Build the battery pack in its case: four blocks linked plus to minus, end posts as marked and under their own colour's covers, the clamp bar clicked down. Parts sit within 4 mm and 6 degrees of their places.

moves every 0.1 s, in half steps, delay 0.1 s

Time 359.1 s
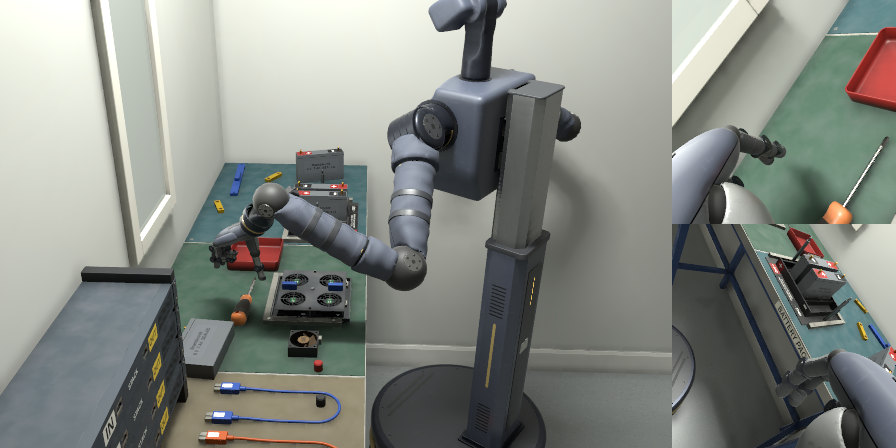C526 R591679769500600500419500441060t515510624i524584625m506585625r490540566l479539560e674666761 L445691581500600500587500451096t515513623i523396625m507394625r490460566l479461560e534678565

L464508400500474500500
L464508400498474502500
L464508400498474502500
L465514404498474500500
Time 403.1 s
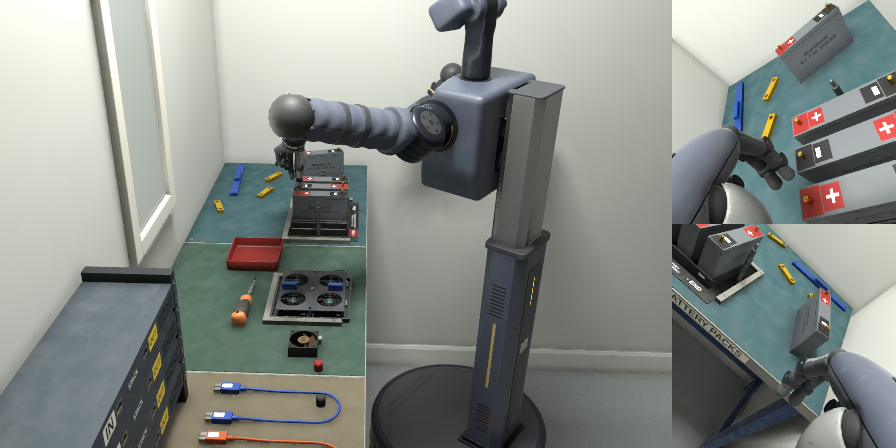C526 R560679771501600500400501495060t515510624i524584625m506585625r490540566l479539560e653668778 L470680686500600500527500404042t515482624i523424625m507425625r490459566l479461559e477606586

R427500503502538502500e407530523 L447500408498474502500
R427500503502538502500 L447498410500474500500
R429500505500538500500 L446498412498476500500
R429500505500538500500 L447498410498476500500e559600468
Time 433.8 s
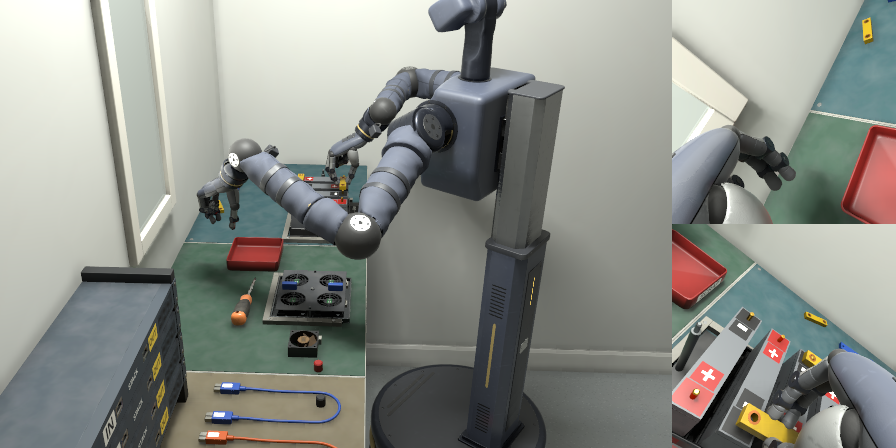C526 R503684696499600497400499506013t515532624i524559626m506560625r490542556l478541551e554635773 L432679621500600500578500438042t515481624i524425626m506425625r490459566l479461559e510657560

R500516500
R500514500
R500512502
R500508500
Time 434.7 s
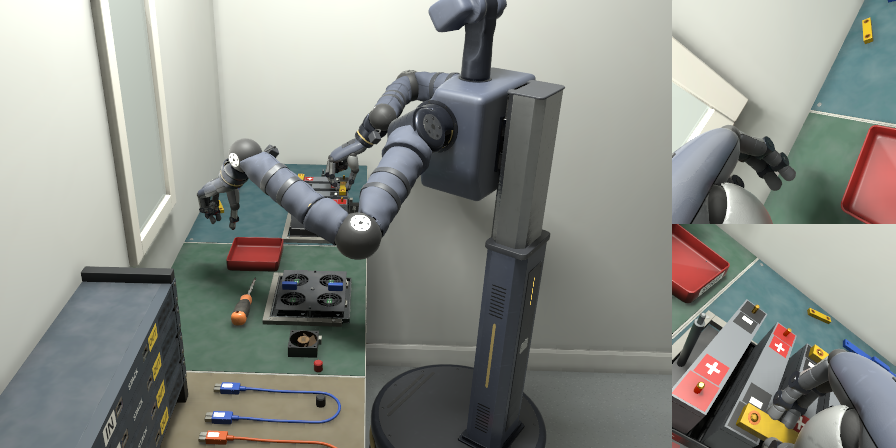C526 R503688696499600498400499506013t515531624i524559626m507559625r490543556l478541551e554638773 L432679621500600500578500438042t515481624i524425626m506425625r490459566l479461559e510657560

Rt500498500i499502500m500502500r500499500l500499500
Rt500497500i499504500m500503500
R502502500t500496500i500504500m500504500
Rt500496500i500507500m500506500r500500503l501499503
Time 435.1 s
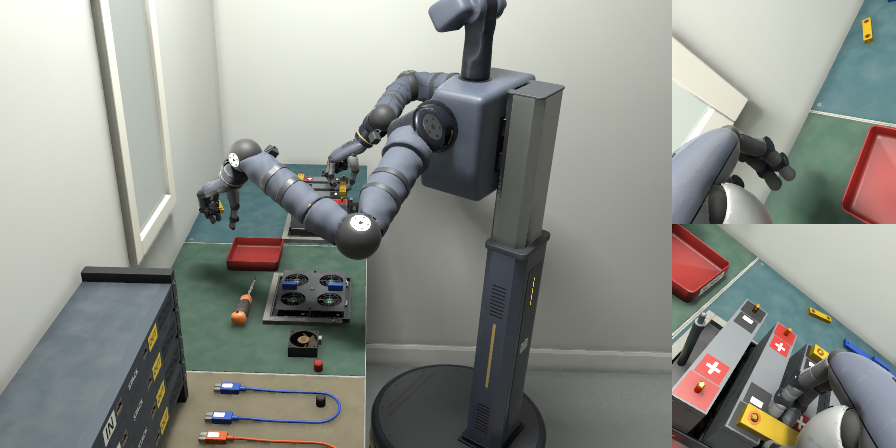C526 R503688696499600498400499506018t515529625i523561626m507562625r490542556l478541551e554638773 L432679621500600500578500438042t515481624i524425626m506425625r490459566l479461559e510657560

Rt500499500i500507500r500499504
Ri500506500r500499507l501499506
Ri500501500
R500496500r500499504
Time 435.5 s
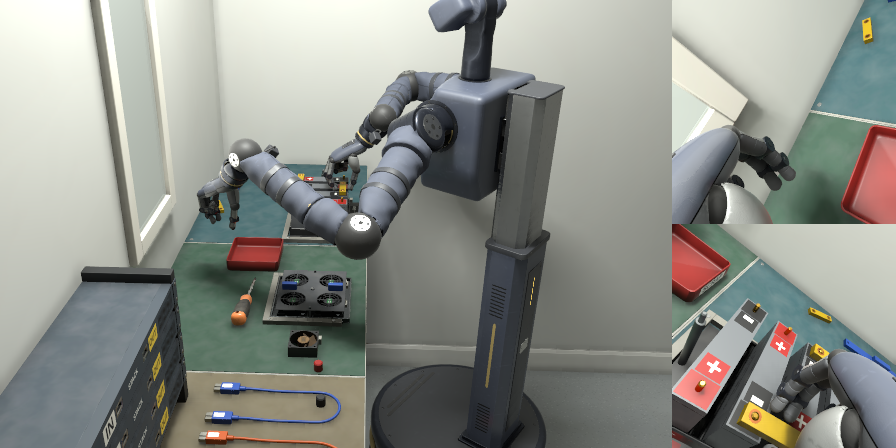C526 R503688696499600498400499506027t515526625i523569625m507567625r490541562l479539556e554638773 L432679621500600500578500438042t515481624i524425626m506425625r490459566l479461559e510657560

R500480500r500500502l500500502
R500462500r500500502
R500454500
R500458500l500500501
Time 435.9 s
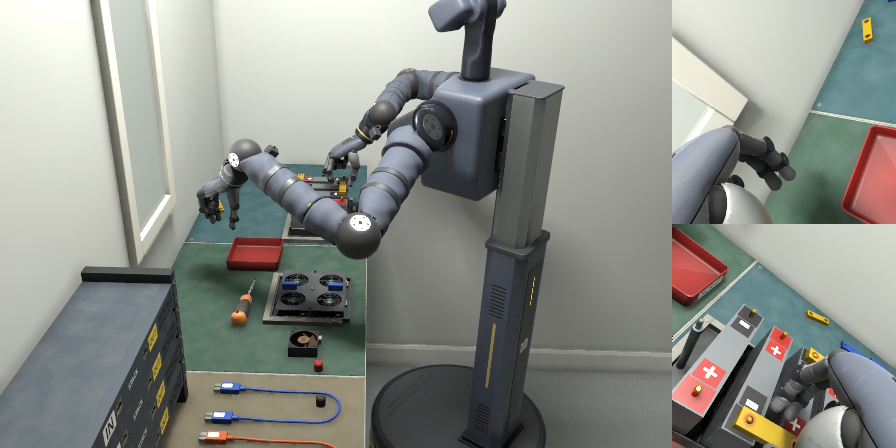C526 R503684696499600497400499506026t515526625i523568625m507567625r490540565l478539559e554636773 L432679621500600500578500438042t515481624i524425626m506425625r490459566l479461559e510657560

R500476500e498476500
Re498488498
hold
hold
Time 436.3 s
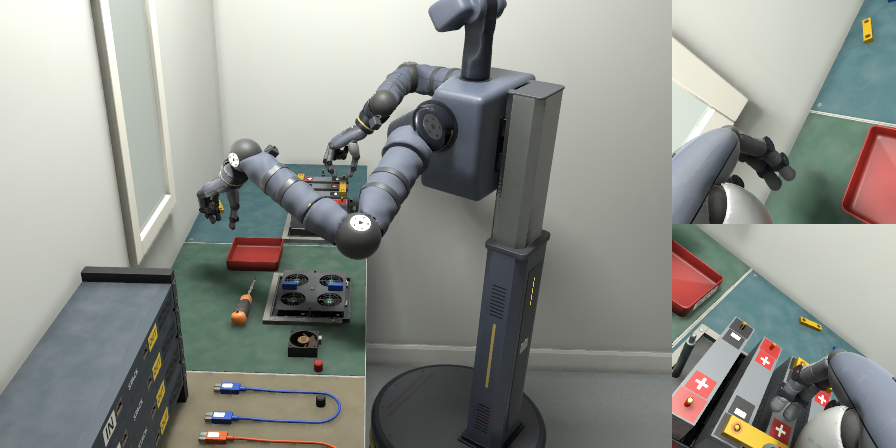C526 R503679696499600498400499506026t515526625i523568625m507567625r490540566l478539559e554632774 L432679621500600500578500438042t515481624i524425626m506425625r490459566l479461559e510657560

B500500501
B500500507
B500500518
B500500531
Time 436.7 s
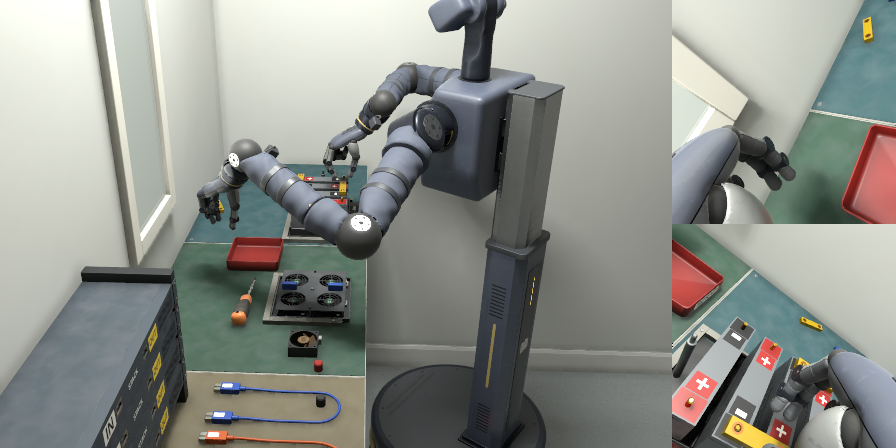C526 R503679696499600498400499505026t515526625i523568625m507567625r490540566l478539559e553632773 L432679620500600500579500438042t515481624i524425626m506425625r490459566l479461559e510657559

L500500496 B500500543
R500498496 B500500554
L502500496 B500500562
B500500568
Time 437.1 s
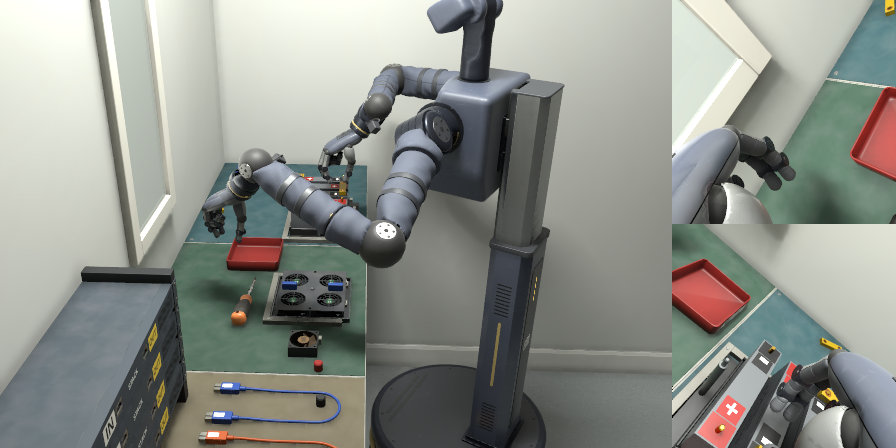C526 R499679684499600497400499493026t515526625i523568625m507567625r490540566l478539559e540632767 L439679600500600500586500448042t515481624i524425626m506425625r490459566l479461559e524657550

B500500572
B500500574
R500500500500498500500 B500500574
B500500571
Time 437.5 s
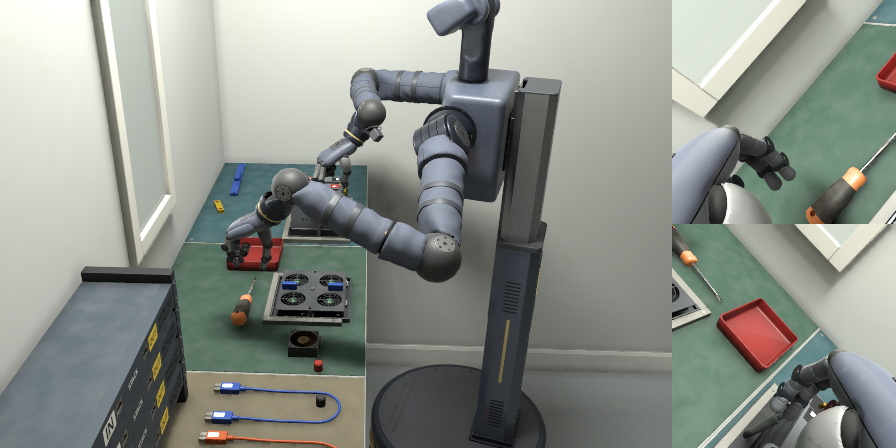C526 R497678663500600497404499471026t515526625i523568625m507567625r490540566l478539559e518632753 L456679567500600500595500468042t515481624i524425626m506425625r490459566l479461559e550658538

B500500566
B500500559
B500500551
B500500540
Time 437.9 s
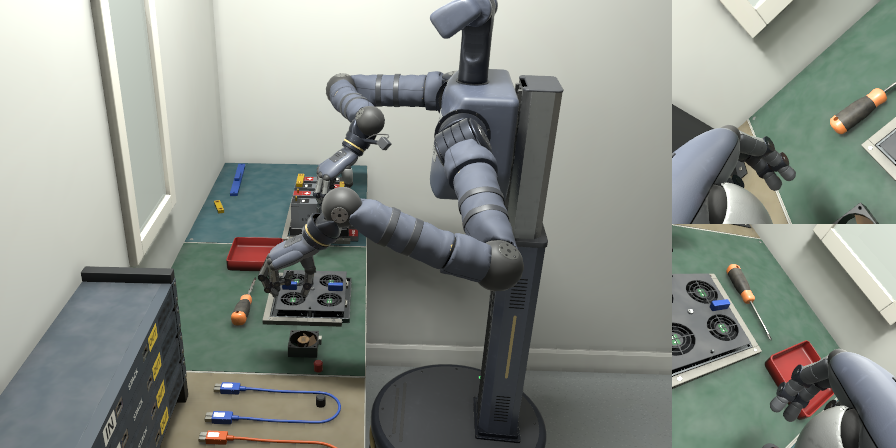C526 R499679643501600497413499451026t515526625i523568625m507567625r490540566l478539559e501632736 L479679541500600501599500488042t515481624i524425626m506425625r490459566l479461559e577658532

B500500528
R500500504 L498500504498500500500 B500500515
R500500504500502500500
L498498504
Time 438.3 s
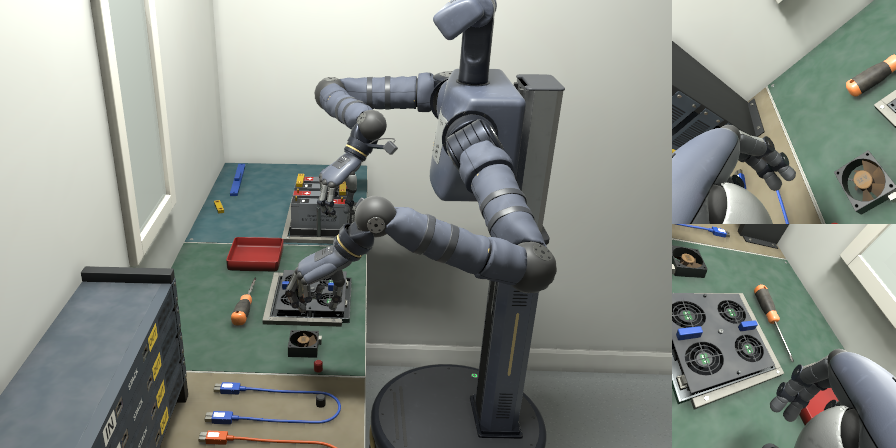C526 R501679634501600498417499444026t515526625i523568625m507567625r490540566l478539559e494632727 L490679531500600500600500498042t515481624i524425626m506425625r490459566l479461559e589658531

R500500502
L500500500
hold
hold
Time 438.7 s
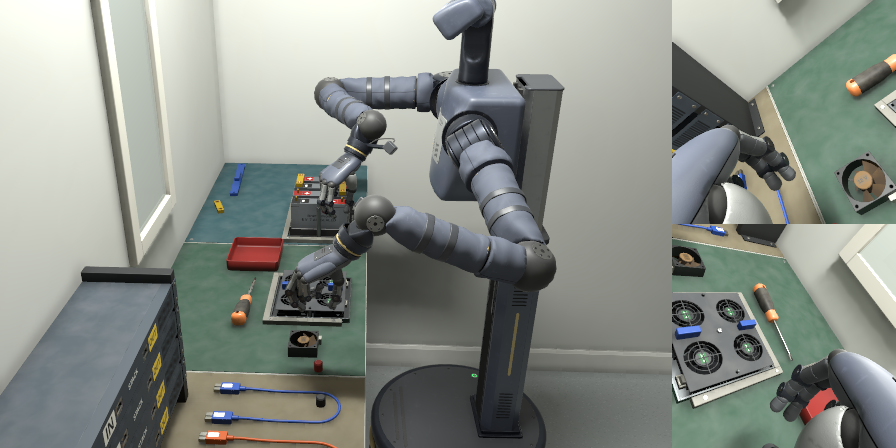C526 R501679635501600498417499444026t515526625i523568625m507567625r490540566l478539559e494632727 L490679532500600500600500498042t515481624i524425626m506425625r490459566l479461559e589657531

hold
R487502513t500493500i500507500m500507500
R471504527500502500500t500492500i500508500m500508500
R453508546500504500500
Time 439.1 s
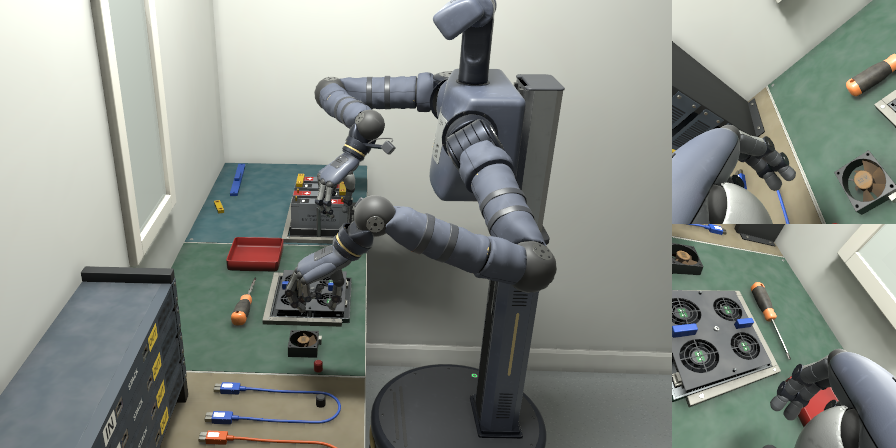C526 R498679638501600498417499445036t515521625i523573626m507573625r490540566l478539559e495632731 L490679531500600500600500498042t515481624i524425626m506425625r490459566l479461559e589657531

R438512560500506500500
R429514565500506500500
R427512567500506500500e523502573
R427512569500506500500e525496569
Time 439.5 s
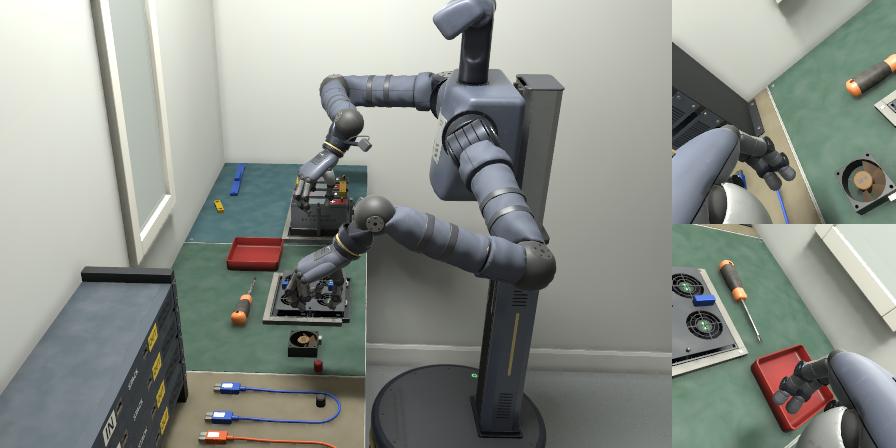C526 R485682650501600498415500448042t515519625i523576625m507575625r490540566l478539559e498634743 L490679532500600500600500498042t515481624i524425626m506425625r490459566l479461559e589657531

R425512569502506500500
R427514569502506500500
R427514567500506502500
R425512567500506502500
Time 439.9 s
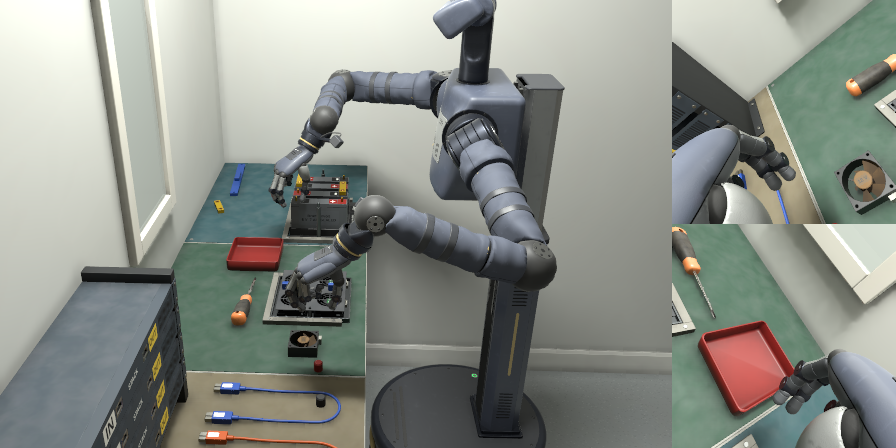C526 R468684665501600498412500452042t515519625i523576625m507575625r490540566l478539559e503634756 L490679532500600500600500498042t515481624i524425626m506425625r490459566l479461559e589657531

R427512569500506500500
R427512569500508500500
R427512569502508500500e512496519
R425512567502506502500e510492517
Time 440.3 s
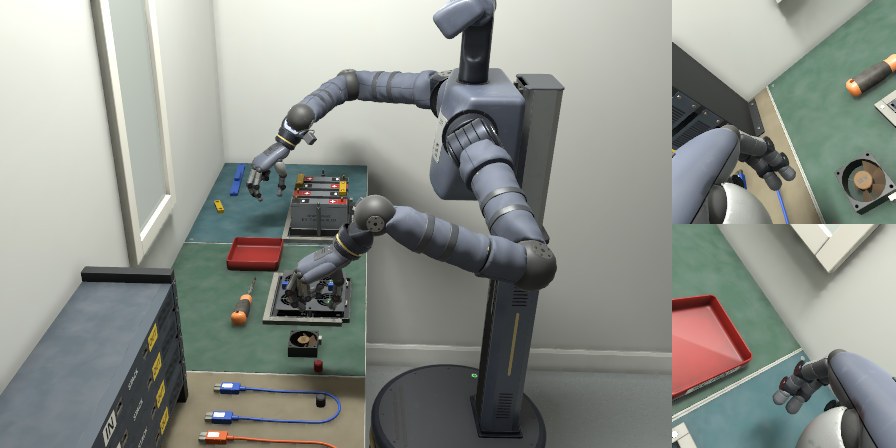C526 R451687680501600499410500457042t515519625i523576625m507575625r490540566l478539559e508635764 L490679532500600500600500498042t515481624i524425626m506425625r490459566l479461559e589657531

R425512567500506502500
R427512569500506500500
R427514569500506500500
R427514567502506502500
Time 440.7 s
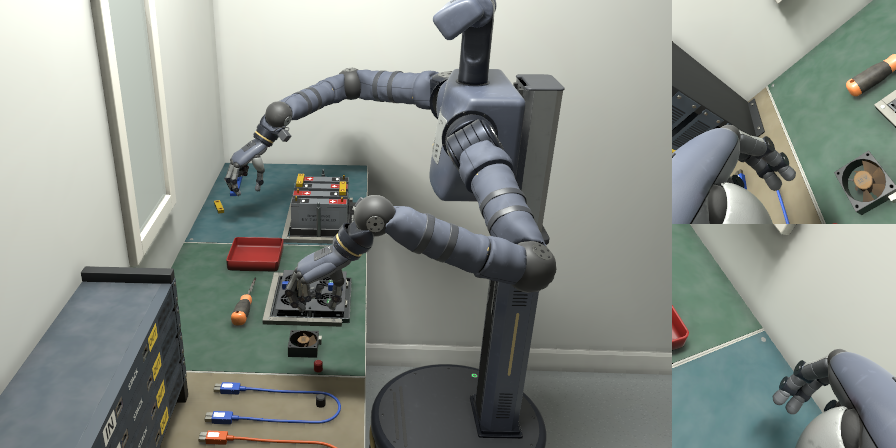C526 R435690695501600499408500461042t515519625i523576625m507575625r490540566l478539559e509635767 L490679532500600500600500498042t515481624i524425626m506425625r490459566l479461559e589657531

R427514567502506502500
R427520567500506500500
R432530562500506500500
R447548549502504502500
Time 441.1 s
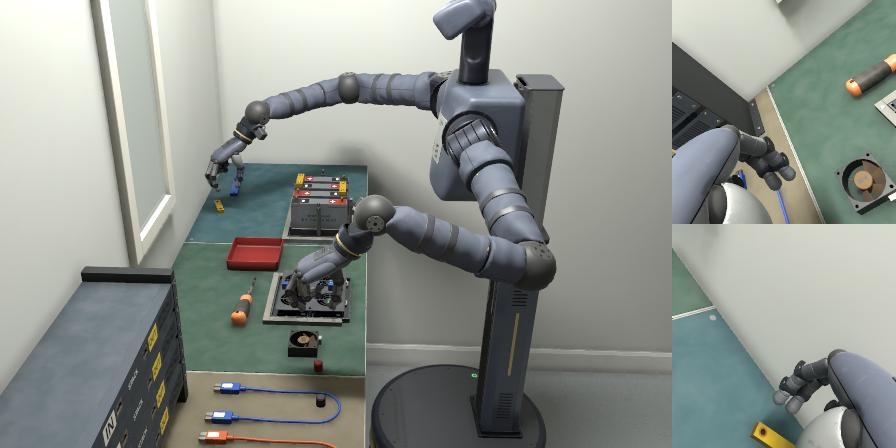C526 R419694710501600499406501465042t515519625i523576625m507575625r490540566l478539560e508638764 L490679532500600500600500498042t515481624i524425626m506425625r490459566l479461559e589657531

R465564533502504502500e490526475
R482558518
R493540505
R500520500
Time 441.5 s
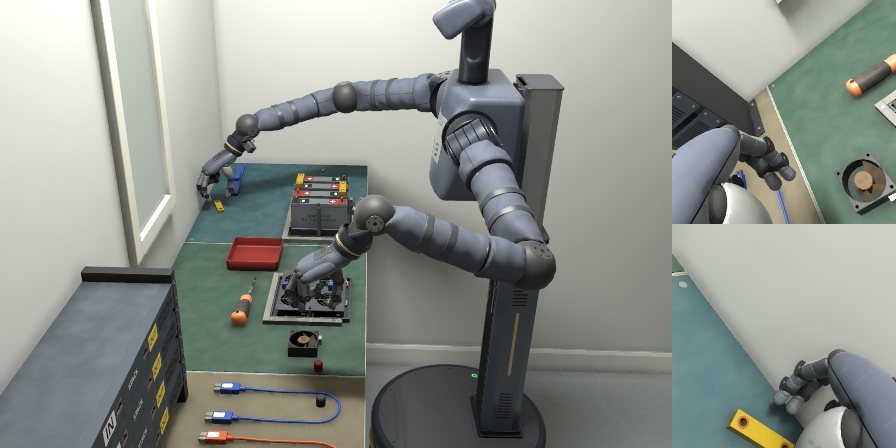C526 R412707716500600500406500467042t515519625i523576625m507575625r490540566l478539560e506644758 L490679532500600500600500498042t515481624i524425626m506425625r490459566l479461559e589657531

R500508500
hold
hold
R500508500t500506500i500496500m500496501
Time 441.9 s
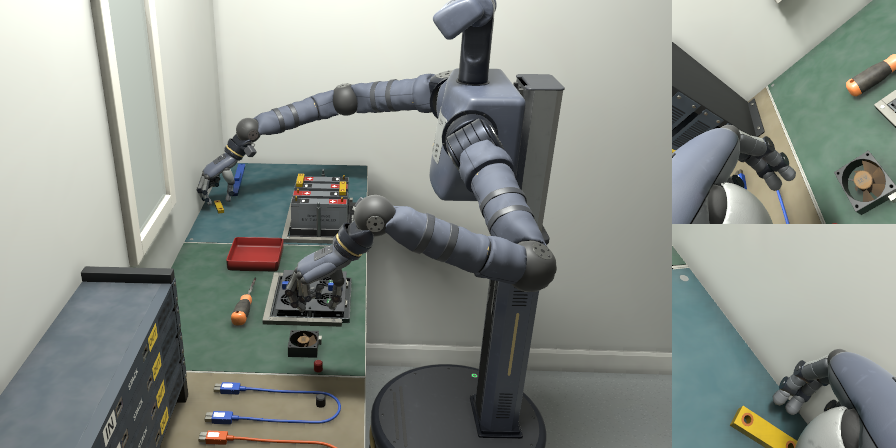C526 R412708716500600500406500467042t515519625i523576625m507575625r490540566l478539560e506645758 L490679532500600500600500498042t515481624i524425626m506425625r490459566l479461559e589657531

R500516502i500495500m500496500
R500520502t500506500i500495500m500495500
R502516502t500505500i500495500m500494500
R502510500t500505500i500495500
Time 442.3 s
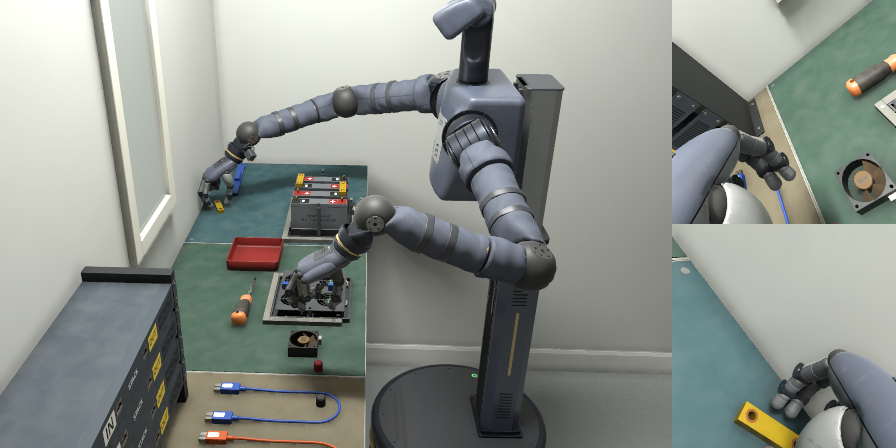C526 R412712717500600500406500467031t515525625i523571625m507570625r490540566l478539560e506646757 L490679532500600500600500498042t515481624i524425626m506425625r490459566l479461559e589657531

Rt500505500i500495500m500495500
Rt500505500i500495500m500495500
Rt500504500i500495500m500495500
Rt500505500i500495500m500495500
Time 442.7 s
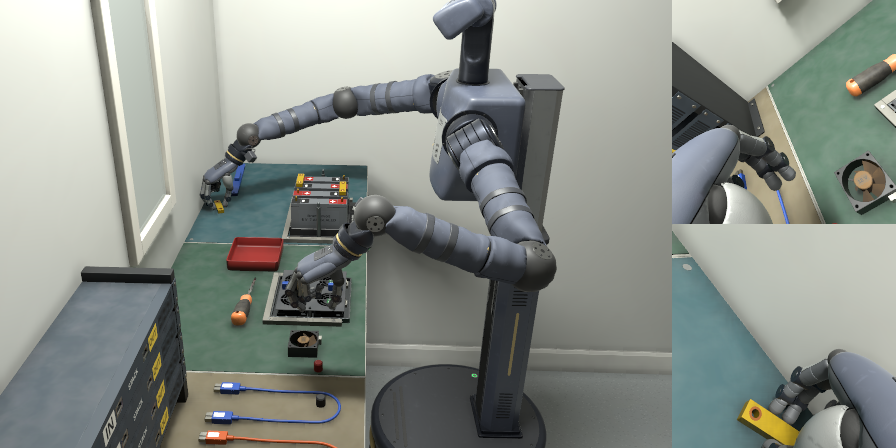C526 R412712717500600500406500467019t515531625i523564626m507564625r490540566l478539560e506647757 L490679532500600500600500498042t515481624i524425626m506425625r490459566l479461559e589657531

Rt500505500i500494500m500494500
Rt500504499i500498499m500498499
Rt501512496i499495498m499495497r500500498l501500498
R500498502t502521492i499492496m499492495r500500497
